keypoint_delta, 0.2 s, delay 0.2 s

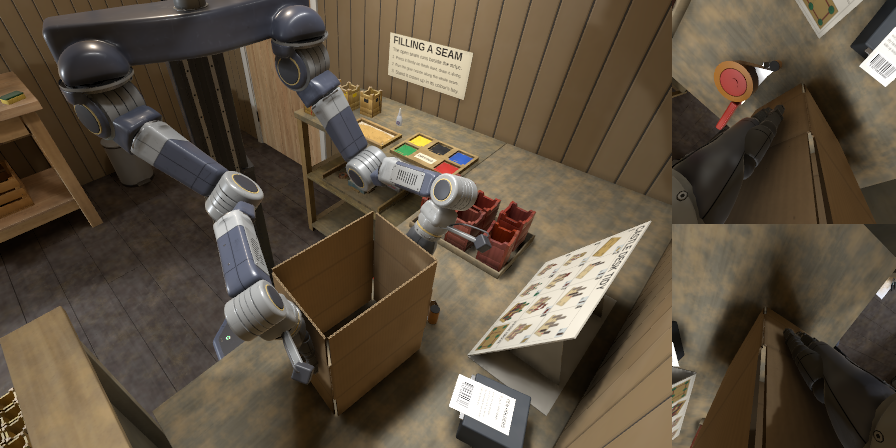R -28 646 405, 71 44 55, -47 88 -10, 30, tips 56 104 74, 27 144 97, 3 154 101, -18 145 96, -40 123 83. L 99 648 502, -71 43 -55, -21 -88 -42, 30, tips 55 -104 74, 27 -144 96, 4 -154 102, -18 -145 98, -40 -122 86. Base. Camera 862, -2 67 74, 100 3 0

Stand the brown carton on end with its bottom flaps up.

R488507493501499498507492501t500500500i500500500m502496504r500495506l500500500 L511506511502495496500496495i500501501m500500500r500506506l500505505 B500500500
